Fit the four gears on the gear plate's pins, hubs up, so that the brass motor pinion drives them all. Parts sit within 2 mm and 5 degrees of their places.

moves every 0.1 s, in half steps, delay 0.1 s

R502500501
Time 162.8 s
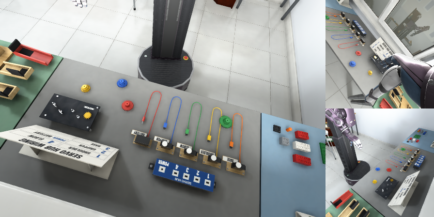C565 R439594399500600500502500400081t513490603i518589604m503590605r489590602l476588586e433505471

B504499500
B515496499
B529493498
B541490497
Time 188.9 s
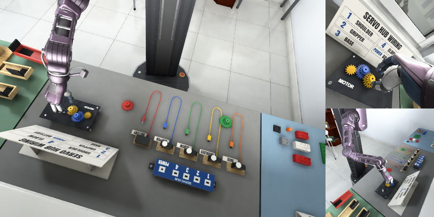C565 R419648319500600500463500407027t513519604i520560605m505559605r492534555l482532550e424603408

R508456527
R507476520
R505490509
hold
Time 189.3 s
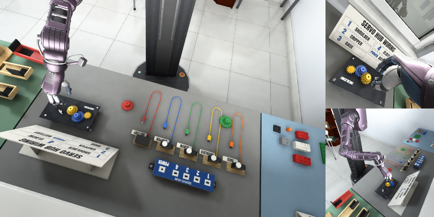C565 R420641323500600500463500407027t513519604i520560605m505559605r492533555l482532550e420600412

hold
hold
B503503500
B511512500
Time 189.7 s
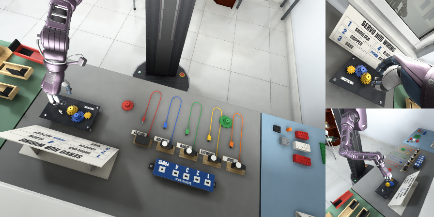C565 R420641323500600500463500407027t513519604i520560605m505559605r492533555l482532550e420600412

B522524500
B530533501
B534537501
B533536501
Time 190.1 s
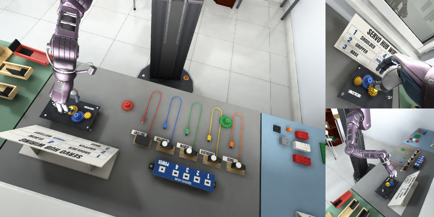C565 R432640312500600500463500407027t513519604i520560605m505559605r492533555l482532550e429600403

B527529500
B517518500
hold
hold
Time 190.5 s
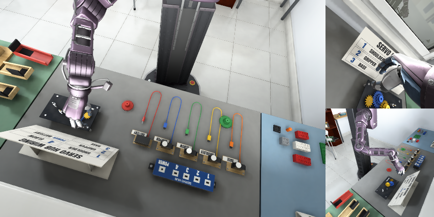C565 R443641302500600500463500407027t513519604i520560605m505559605r492533555l482532550e441599392

hold
hold
hold
hold
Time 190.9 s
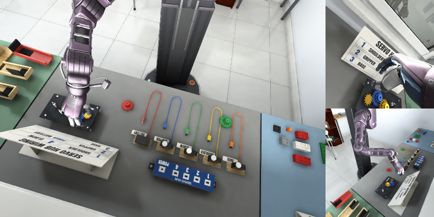C565 R442641303500600500463500407027t513519604i520560605m505559605r492533555l482532550e441600392

hold
hold
R524500504500494500500
R552500506500486500500
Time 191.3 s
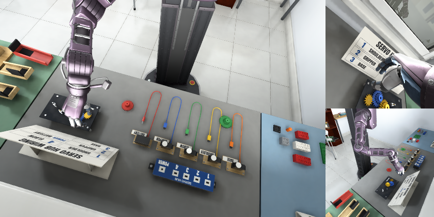C565 R442641303500600500464500407027t513519604i520560605m505559605r492533555l482532550e441600391

R581500508500482500500
R599502511500480500500
R612504512500478500500
R614502513500478500500
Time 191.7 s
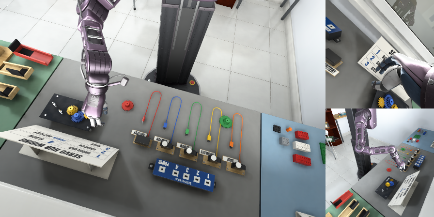C565 R459641304500600500476500403027t513519604i520560605m505559605r492533555l482532550e444602392

R616502514500476500500
R616502514500476500500
R616502512500474500500e533520479
R615502511501474498500e523506471
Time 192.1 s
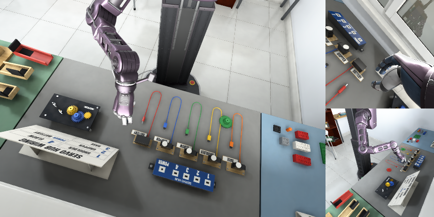C565 R483642307500600500493500400027t513519604i520560605m505559605r492533555l482532550e450608389

R614504513501472498500e527506468
R612504512500472500500e535510469
R614502513500472500500e535504463
R614502513501472498500e540504461
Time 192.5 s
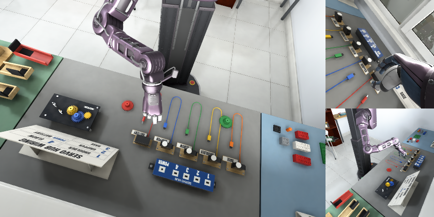C565 R506643309500600500513500401027t513519604i520560605m505559605r492533556l482532550e457610382

R614502513501470498500e550510464
R614502513500470500500e559514468
R614502513500472500500e563514468
R614504513500472500500
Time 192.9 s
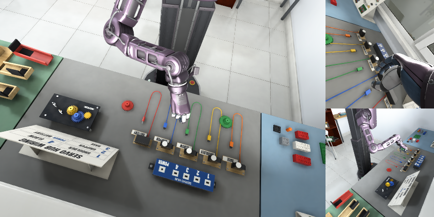C565 R530643312500600500533500406027t513519604i520560605m505559605r492533555l482532550e467612375

R614504513501472498500
R614502513499474497500
R616504514498476499500
R614506513500476500500e572490467
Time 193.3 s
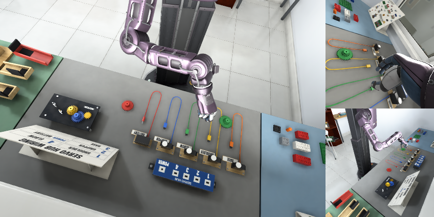C565 R553644314500600500550500414027t513519604i520560605m505559605r492533555l482532550e482614369

R614514513500476500500e564472455
R609522513500478500500e565468460
R599540511498480499500e569484481
R586554512499482497500
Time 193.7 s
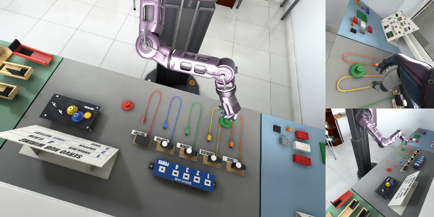C565 R576648317499600500564501423027t513519604i520560605m505559605r492533555l482532550e497610361

R555560508501486498500
R526554504501490498500
R506534502
R499514502498498499500
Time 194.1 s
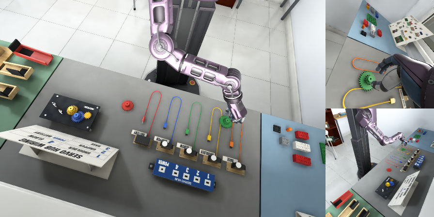C565 R586659318500600501571500429027t513519604i520559605m505559605r492533555l482532550e507610362

hold
hold
hold
R503510497
R505522493
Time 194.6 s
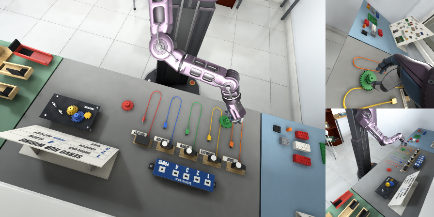C565 R585660318500600500571500430027t513519604i520559605m505559605r492533555l482532550e507611362

R504532495
R502534496e509498499
R502530501e505494493
R502520501e503494493
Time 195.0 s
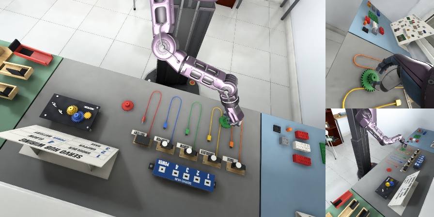C565 R586666317500600500571500430027t513519604i520559605m505559605r492533555l482532550e510611363

R500510500
hold
hold
R501500503
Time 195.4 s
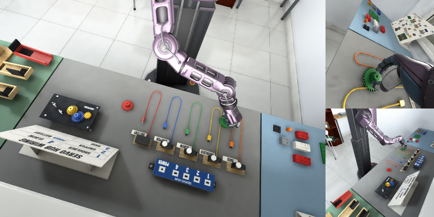C565 R586669316500600500571500429027t513519604i520559605m505559605r492533555l482532550e510610362

hold
Rt500511500i500489500m500489501
Rt500504499i500497499m500499500r500500499
Rt500504500i500496500m500497500r500501500
Rt500501500i499498500m500497499
Rt500504499i499496499m500495499r500500499l500501499
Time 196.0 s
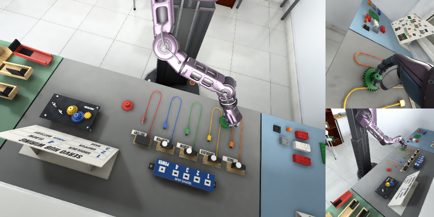C565 R586669317500600500571500430018t513524604i520554605m505556605r492534555l482532550e510610362

Rt500504499i499496499r500500497l500500498
Rt500501500i500499500m500501500r500499500l500500501
Rt500503499i500498500m500499499r499500500l501500500
Rr500500499l500501499
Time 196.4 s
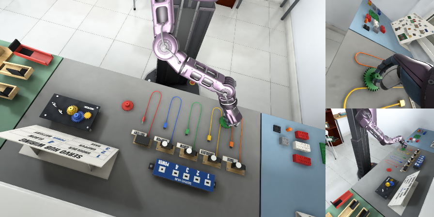C565 R586669317500600500571500430013t513526604i520551605m505552605r492534554l482533549e510610362

Rt500504499m500498500l500500498e498494495
R500498500r500500498l500500498
R500496500r500501498l500500498e496488490
R502492501e496488490
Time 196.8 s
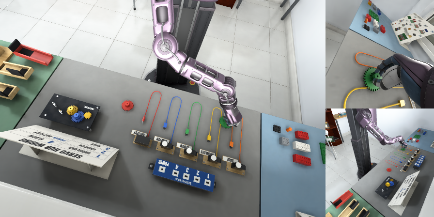C565 R586669317500600500571500430013t513526604i520551605m505552605r492534553l482533548e510610361

R502488501
R499480502
R499468502
R500470500
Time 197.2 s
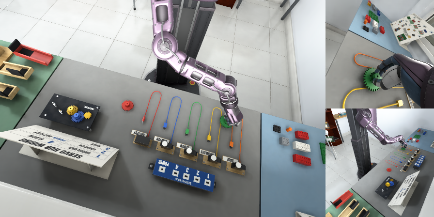C565 R586666317500600500571500430012t513526604i520551605m505552605r492535551l482533546e509608359

hold
hold
hold
R497474501500506500500
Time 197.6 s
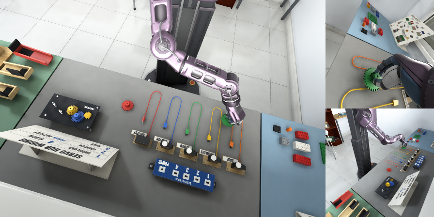C565 R586662316500600500571500429012t513526604i520551605m505552605r492535551l482533546e508607358

R490448502500512500500
R467428501500514500500
R441424501500516500500
R415436501500518500500
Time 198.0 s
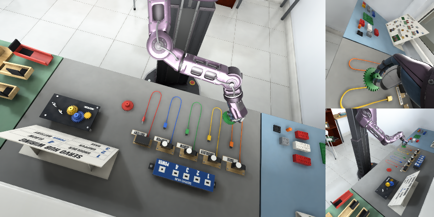C565 R583654317500600500566500425012t513526604i520551605m505552605r492535551l482533546e504606357

R396452500502520501500e407488500
R387472500502520501500e403490509
R384486502502520501500e403492520
R384496503502520501500e405494530
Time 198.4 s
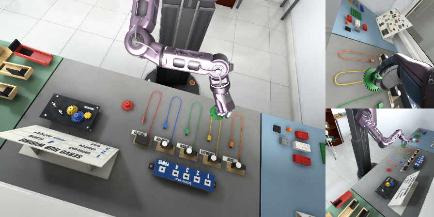C565 R563643316501600500555499417012t513526604i520551605m505552605r492535551l482533546e485604357

R383498501499522502500t501503500m500497499e407492535
R383500501499524502500e412488539
R384500502502524501500
R384500502502524501500t500505499i500497499
